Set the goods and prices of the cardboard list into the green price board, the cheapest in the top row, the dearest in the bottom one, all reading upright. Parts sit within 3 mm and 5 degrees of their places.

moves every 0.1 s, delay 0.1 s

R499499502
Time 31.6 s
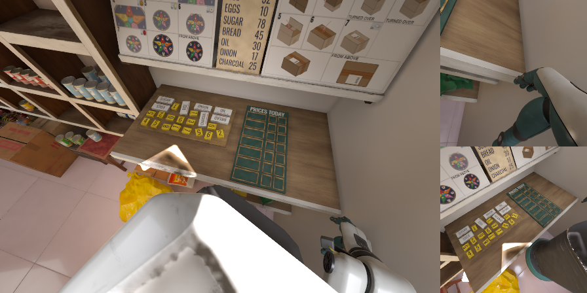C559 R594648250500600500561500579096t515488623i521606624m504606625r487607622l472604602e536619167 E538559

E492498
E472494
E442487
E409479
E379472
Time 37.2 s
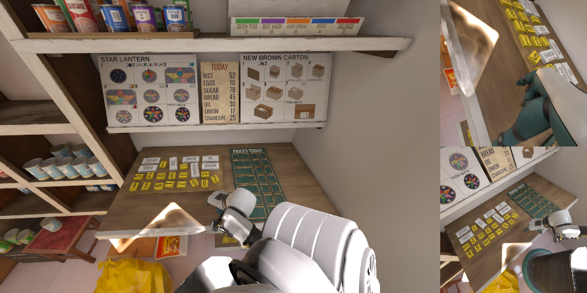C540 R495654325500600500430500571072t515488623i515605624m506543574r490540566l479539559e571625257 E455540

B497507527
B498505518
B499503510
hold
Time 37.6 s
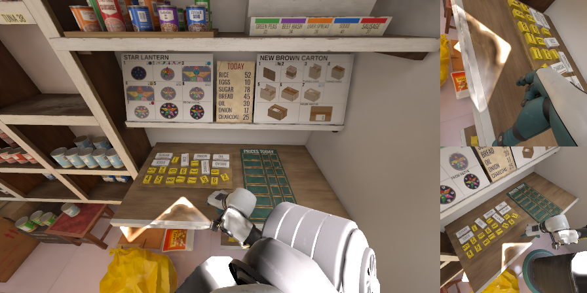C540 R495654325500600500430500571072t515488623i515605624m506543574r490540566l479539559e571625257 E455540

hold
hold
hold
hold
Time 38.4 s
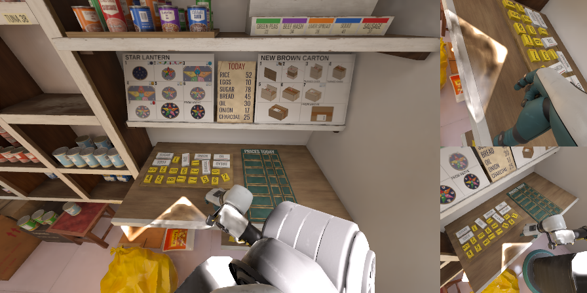C540 R491653329497600498434500575056t515497624i515591625m506543574r490540566l479539559e566627259 E455540

R469491537495519508500t500513500i500487500
R468491536495519508500t500513500i500488500
R468493536496519509500t500512500i500495500
R468494537497520510500t500501500
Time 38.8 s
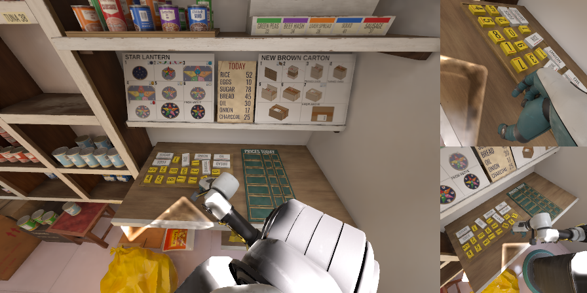C540 R480650342485599493455500589032t515513624i515576625m506543574r490540566l479539559e551634269 E455540

R468496537497519510500t500504499i500494499m500500499r500501499l500500499
R469497536498519510500t500503500i500498500m499500500r500501500l500500501
R469498536499519510500t500504500m499500500l500500501
R468500536499520510500t500503500i500498500m500501500l500500501
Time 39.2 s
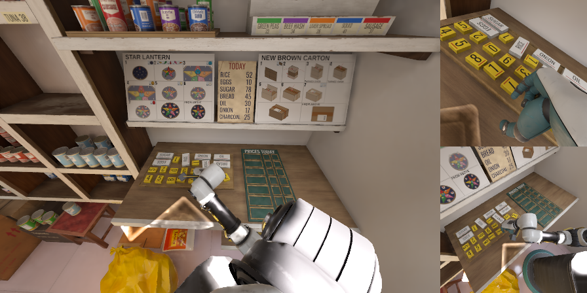C540 R468649357470595494479499598025t515518624i515573625m506543574r490541566l479539559e535636277 E455540

R468501535500520510500t500501500i500501500
R470502534501519509500
R473502529501517508500m500500501
R478501524501514507500
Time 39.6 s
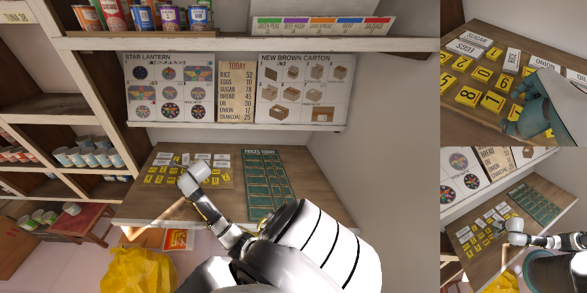C540 R456650371458591503504498600025t515519624i515574625m506544574r490541566l479539560e520635281 E455540

R487500514501508505500
hold
hold
R500498498
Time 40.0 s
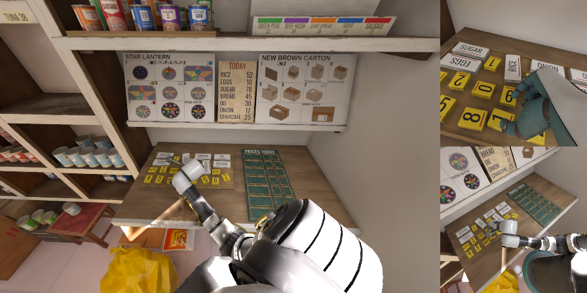C540 R451651376454588508514499599025t515519624i515574625m506544575r490541566l479539560e514634284 E455540

hold
R499498501
R500498506
R501498508
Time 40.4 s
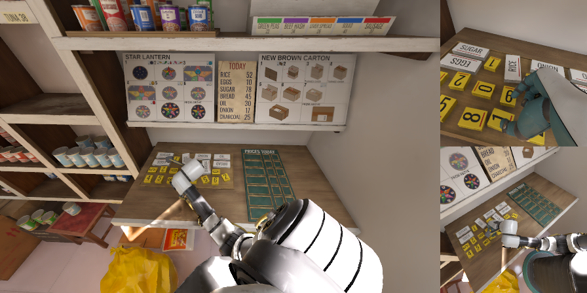C540 R451650376454588508514498599025t515519624i515574625m506544575r490541566l479539560e513634284 E455540

R501498505
hold
hold
hold
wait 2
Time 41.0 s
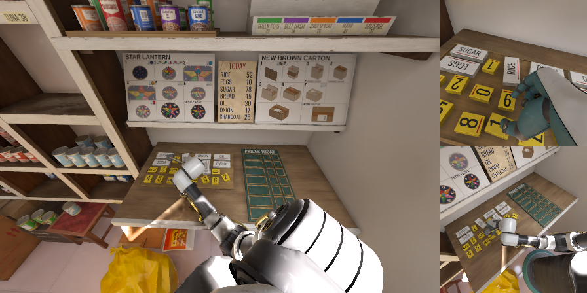C540 R451650378454588508514498599025t515519624i515574625m506544575r490541566l479539560e514633286 E455540

R499498498
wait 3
B498503501
B492511502
B485521503
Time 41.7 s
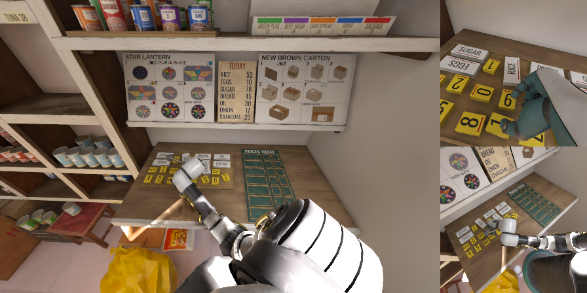C540 R451650378454588508514498599025t515519624i515574625m506544575r490541566l479539560e513633285 E455540

R499495494 B481526503
B483524503
B490514502
hold
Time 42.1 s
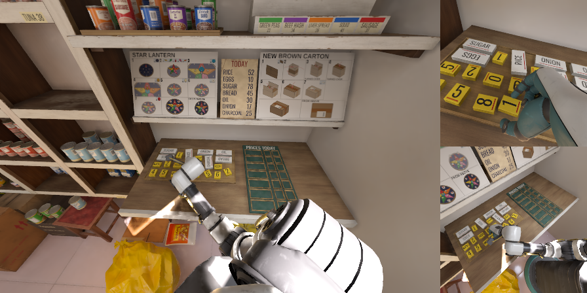C540 R451649377454588508514498599025t515519624i515574625m506544575r490541566l479539560e513633286 E455540

R502504509
hold
hold
hold
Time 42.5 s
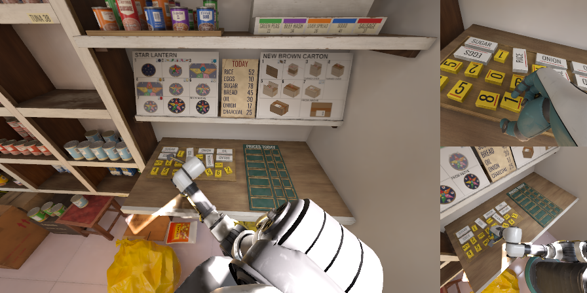C540 R451651378454588508514499599025t515519624i515574625m506544575r490541566l479539560e514633286 E455540

hold
hold
hold
hold
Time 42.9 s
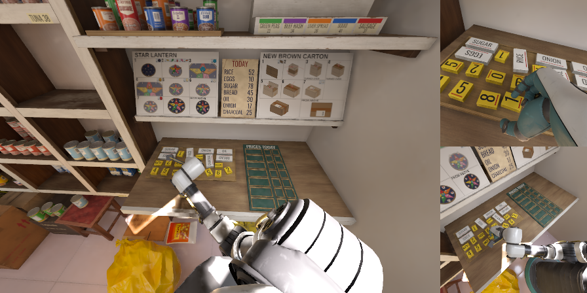C540 R451650378454588508514498599025t515519624i515574625m506544575r490541566l479539560e513633286 E455540

hold
R500500508
R500502515
R501505519
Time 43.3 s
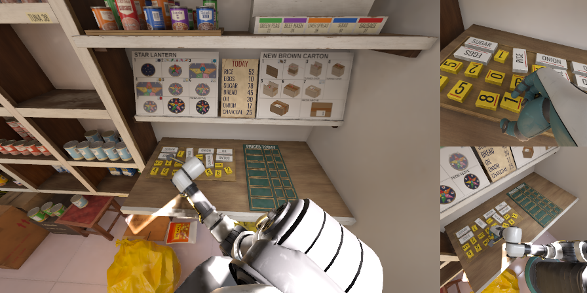C540 R451650379454588508514498599025t515519624i515574625m506544575r490541566l479539560e513633286 E455540

R501508516501499500500
R501510509
R500510503
R499509499
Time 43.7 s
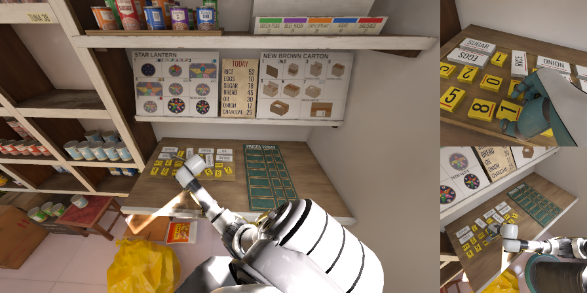C540 R452654385454588508513498599025t515519624i515574625m506544575r490541566l479539560e515632291 E455540

R500509498
R500507498
R500506499
hold
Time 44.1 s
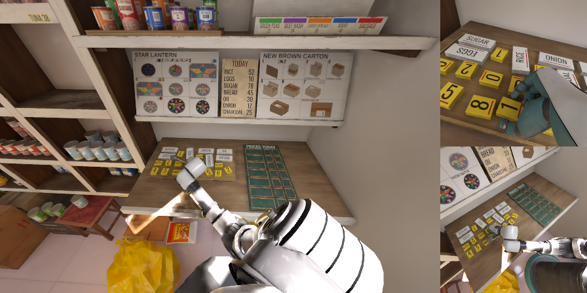C540 R452658385454588508513498599025t515519624i515574625m506544575r490541566l479539560e515632291 E455540

hold
hold
Rt500505500i500496500
hold
Ri500496500
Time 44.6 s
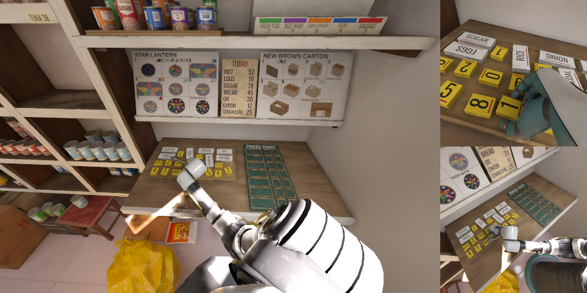C540 R452659386454588508513498599024t515520624i515574625m506544575r490541566l479539560e515632291 E455540

Rt500504500i500496500
Rt500499500i499500500
Rt500504499i500496499m500500499r500500499l500500499
Rt500508498i501492498m500500497r500500497l500500497
Rt500511498i501489498l501500497
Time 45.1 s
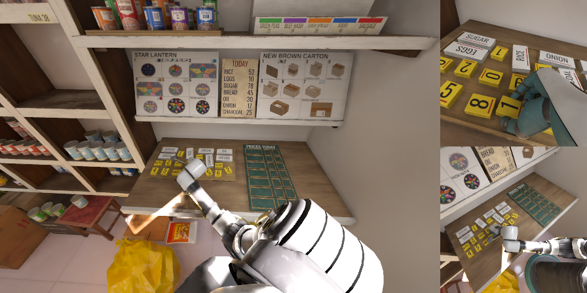C540 R452659386454588508513498599019t515524624i515571625m506544574r490541566l479539560e515632291 E455540

Rm500500497r500500497
R500494499t501511498m500500497r500500497l501501498
R500489499i501489498m500500497r500500497l501500498
R500484499m500500497r500500497l500500498
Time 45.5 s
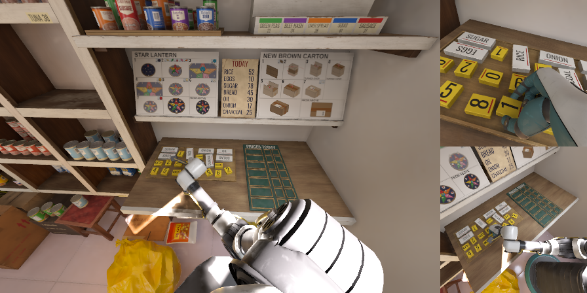C540 R452658385454588508513498599017t515525624i515569625m506544570r490541562l479540556e515632291 E455540

R502482499500501500500m500500497r500500497l500500498
R512481501500506500500
R525483503500512500500m500500497r500501497l500501498
R538488505500517500500
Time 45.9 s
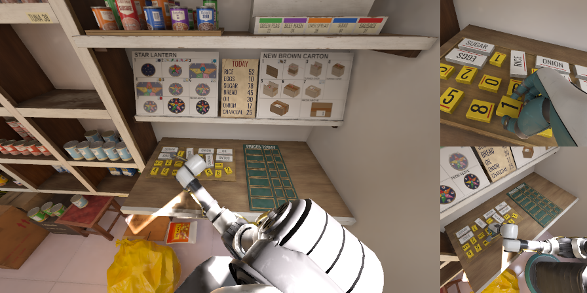C540 R453653386454588509515498599017t515525624i515569625m506544567r490540559l479540554e515632292 E455540

R545492505500520500500m500500497l500501498
R547496506500522499500m500501498r499501499
R547498506500522499500
R547498507500522500500
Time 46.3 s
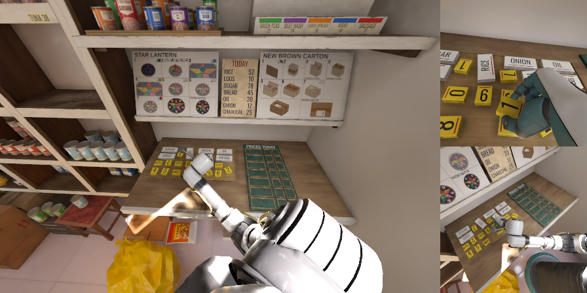C540 R469650389457588520539498592017t515525624i515569625m506544563r490542557l478541551e524632292 E455540

R547498507500522500500
R547499507500522500500
R545499507500522499500
R546499507500522499500
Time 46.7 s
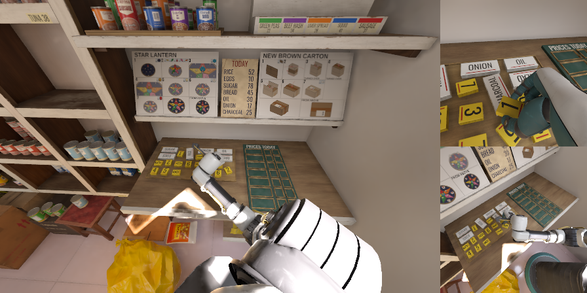C540 R487649392465588532564498577017t515525624i515569625m506545563r490542556l478541551e533631294 E455540

R545498507500522499500
R546498507500522500500
R546499507500522500500
R547499508500522500500
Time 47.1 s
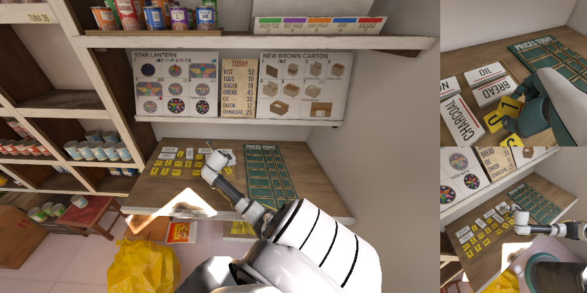C540 R505649395475588540583498555017t515525624i515569625m506545563r490542556l478541551e542628298 E455540

R545498508499522499500
R539498507499519499500
R531498505500516500500
R518498502500509500500
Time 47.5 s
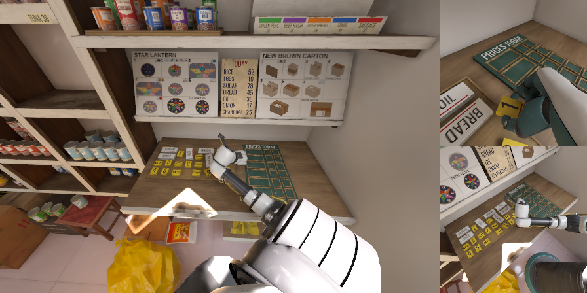C540 R523650399488588545595498530017t515525624i515569625m506545563r490542556l478541551e549624304 E455540

hold
hold
hold
hold
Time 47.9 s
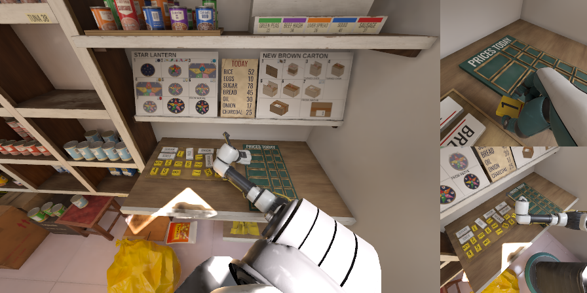C540 R528649399491588546597498522017t515525624i515569625m506545563r490542556l478541551e551622305 E455540

hold
B501500495
B503497482
B506494464
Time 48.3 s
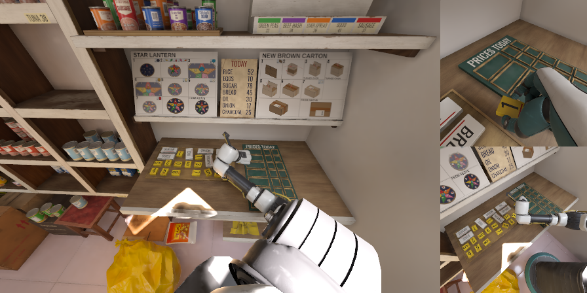C540 R528649399491588546597498522017t515525624i515569625m506545563r490542556l478541551e550622305 E455540

B510492448
B512490438
B512490435
B510490440
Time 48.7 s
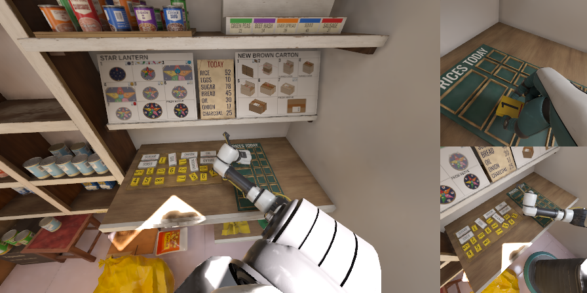C540 R528649400491589546597498522017t515525624i515569625m506545563r490542556l478541551e549622306 E455540

B508493453
B505495471
hold
hold
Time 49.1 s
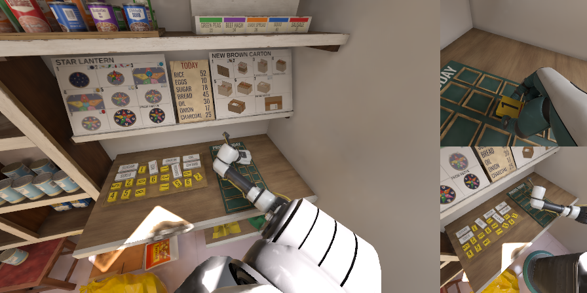C540 R528650399491589546597498522017t515525624i515569625m506545563r490542556l478541551e550622305 E455540

hold
hold
hold
hold
